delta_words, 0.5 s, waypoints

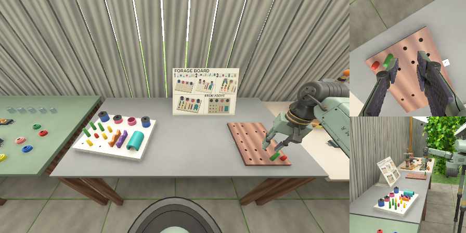R 404 426 290, -1 100 0, -87 -1 48, 33. Base. Head 0 42. Camera 553, 0 67 74, 100 0 0

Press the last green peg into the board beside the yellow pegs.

R right 56 down 20 near 4 cw 1 B500500500 E501500
